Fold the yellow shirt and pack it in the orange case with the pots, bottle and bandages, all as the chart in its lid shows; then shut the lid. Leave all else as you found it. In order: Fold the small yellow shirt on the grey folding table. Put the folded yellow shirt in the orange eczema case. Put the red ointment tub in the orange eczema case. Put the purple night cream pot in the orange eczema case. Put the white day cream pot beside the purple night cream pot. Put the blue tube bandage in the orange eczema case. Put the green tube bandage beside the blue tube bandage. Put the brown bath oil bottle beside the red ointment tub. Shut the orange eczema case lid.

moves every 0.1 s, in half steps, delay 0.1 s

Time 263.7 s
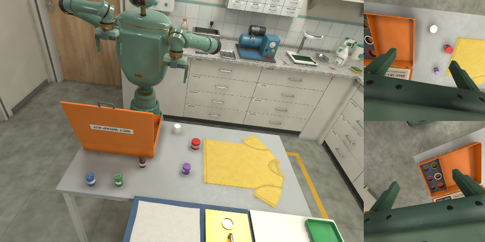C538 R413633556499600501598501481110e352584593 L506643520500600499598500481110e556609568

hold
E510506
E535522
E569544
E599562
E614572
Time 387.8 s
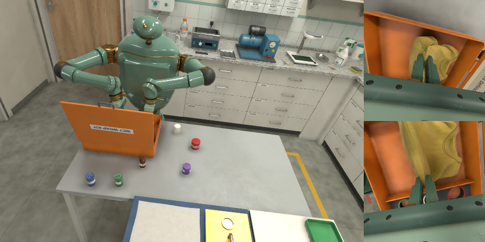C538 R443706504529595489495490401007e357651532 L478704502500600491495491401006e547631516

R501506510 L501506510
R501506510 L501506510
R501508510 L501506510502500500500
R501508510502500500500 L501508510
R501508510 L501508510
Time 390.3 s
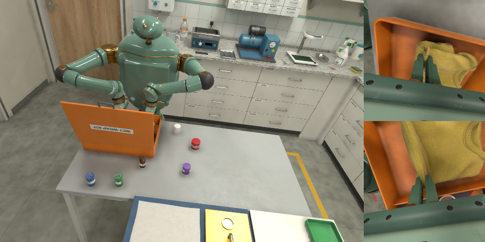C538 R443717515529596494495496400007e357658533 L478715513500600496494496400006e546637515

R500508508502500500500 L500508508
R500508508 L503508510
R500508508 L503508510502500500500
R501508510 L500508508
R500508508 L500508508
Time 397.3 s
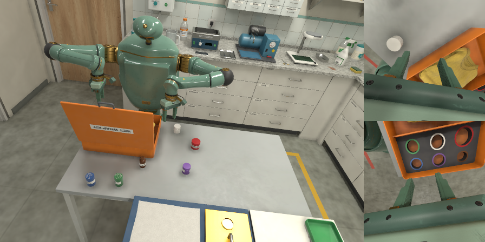C538 R406687519500600500501500400045e341634550 L505700508501599488424493436059e574636530

R436482511500492500500 L549506483492528494500
R432482511500490502503 L551506483492530494504
R432484509500490502500 L553508483492530494500
R428486510500490502503 L555510481490528495500
R427486514500488502500 L555512483490528495500
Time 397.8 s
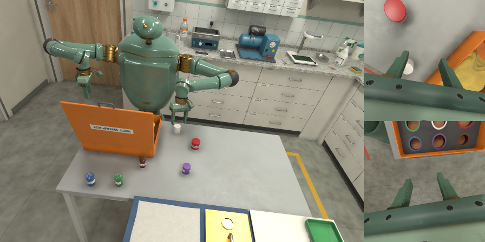C538 R389682522501600500509499400051e332635566 L519702503501598481409494460063e585642540

R423486514500488502500 L557514483490530495504
R421490514500488502500 L559516483490530495500
R419492514500488502505 L561518483490530495500
R415494516502486502500 L563520483488530493500
R417496516502486502500 L561522485488528493503
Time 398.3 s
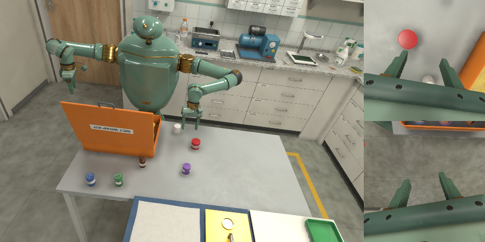C538 R366679526501600500522499402059e326641583 L537707498499596471401496490067e594648554

R433498513500490502500 L550520489490522495500
R454498508500492504500 L534512492494514496500
R478498503 L518506495498508498500
R492500500500500502500
hold
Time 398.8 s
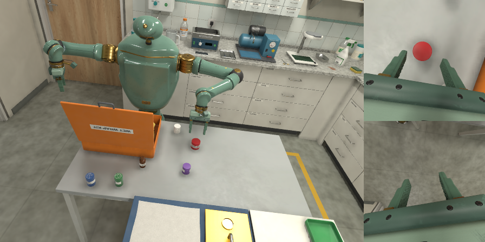C538 R353679528500600500530500405059e325646591 L546711495498594466400500506070e598650564

hold
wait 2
R502498500
R500498498
R500498498
hold
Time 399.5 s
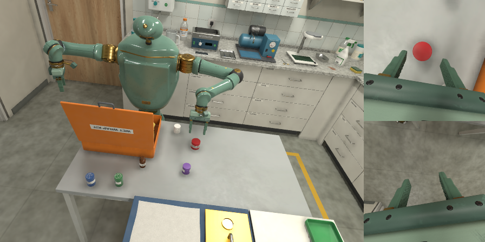C538 R353678528500600500529500404059e325646591 L546711495498594466400500506070e598650564

hold
L500506498
L502514496
L504524492
L504534492498498500500
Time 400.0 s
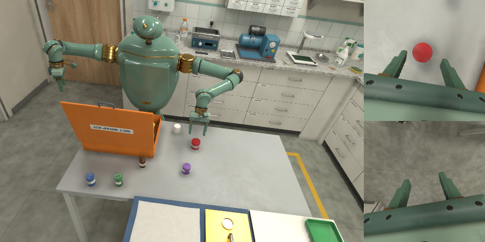C538 R353678528500600500529500404059e325645591 L546712495498594466400500506070e598651564

L502538492
L502538494
L500538496
L500536498
L500528498
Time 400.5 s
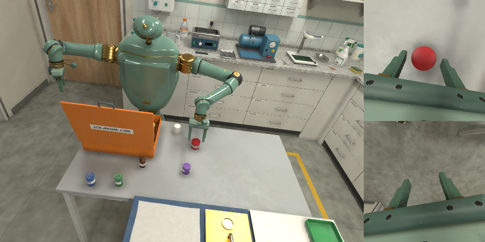C538 R353678528500600500529500404059e325645591 L547724492499594465400500505070e597653561

L500518500
L500510502
L500502500
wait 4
L500498500500500500487
hold
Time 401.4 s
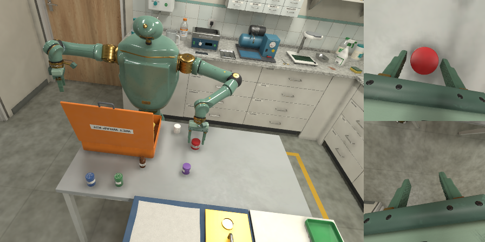C538 R353678528500600500529500404059e325645591 L547727492499594465400500505070e596655560

hold
hold
L500500502500500500491
hold
hold
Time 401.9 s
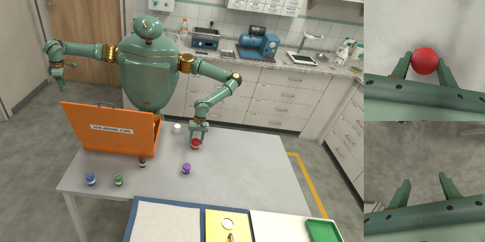C538 R353678528500600500529500404059e325645591 L547727492499594465400500505051e596655560

hold
L500500500500500500490
L500500500500500500490
L500500500500500500490
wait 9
L500482500
L498464500
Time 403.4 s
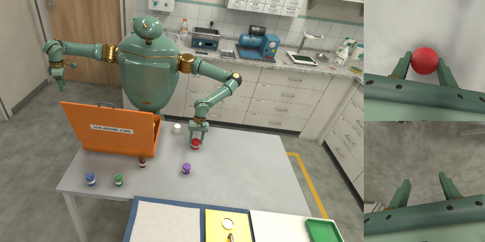C538 R353678528500600500529500404059e325645591 L547727492499594465400500505051e596655560

L492444500502502500500
L484430503e500474496
L468428504502506500500
L448436507500510500500
L426444508500516500500
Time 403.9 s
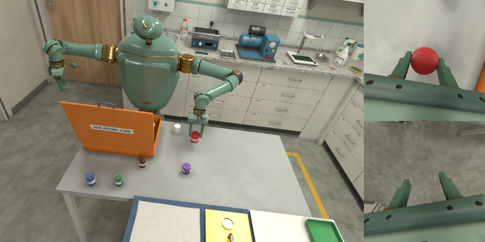C538 R353678528500600500529500404059e325646591 L543712492497594466400500507051e597650560

L412452508500518500500
L406460509500520500500
L406470509500520502500
L408482509500518502500
L412490508500518500500
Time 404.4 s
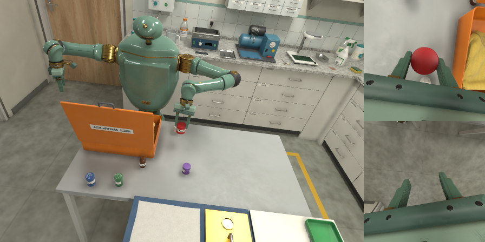C538 R353678528500600500529500404059e325646591 L520700494492594467403500523051e589646545

L414494506500518500500
L412494506500518502500
L410496507500518502500e441486447
L410496505500518502500e435488449
L410496505500520500500
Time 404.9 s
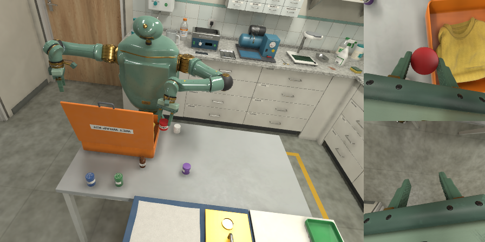C538 R353678528500600500529500404059e325645591 L498699496487594469407500538051e573643528

L408496505500520500500
L410496503500518502500
R500498502 L410496501500518502500
L410498499498518502500
L412498496498516502500
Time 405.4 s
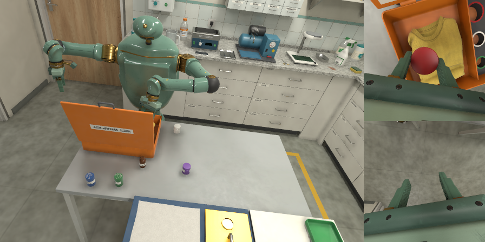C538 R353678528500600500529500404059e325645591 L473698496482594472416500554051e552642516

L414500494498516502500
L414504492500516502500
L415512488500514502500
L417516482498514502500
L417522480498514502500
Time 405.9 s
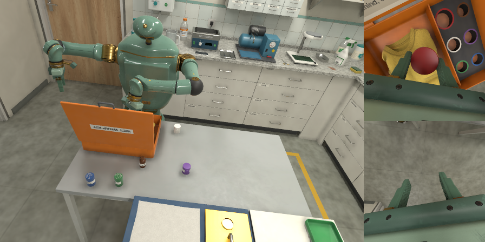C538 R353678528500600500529500404059e325645591 L449699494478594476425499566051e531645511

L421524480498512500500
L439520483498510500500
L459512486498506502500
L482506493
hold
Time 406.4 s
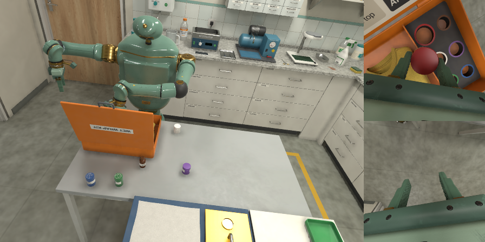C538 R353678528500600500529500404059e325645591 L428705489475594478433500574051e513652512

hold
hold
L496498492
L489500485
L483504479
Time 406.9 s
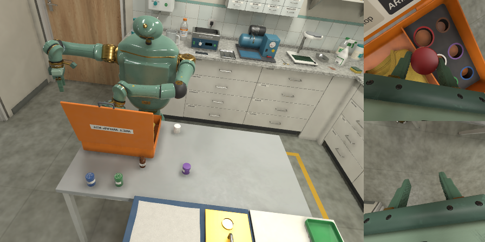C538 R353678528500600500529500404059e325645591 L427706488475594478433500574051e512652512

L477508473498502500500
L477510473
L479514477
L485518481
L487522487
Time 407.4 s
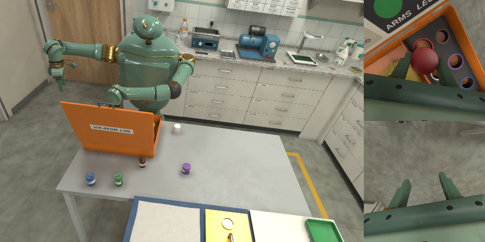C538 R353678528500600500529500404059e325645591 L422709482475594478434500575051e505655513

L490526491
L492532492
L494528496
L496518500
L500508500
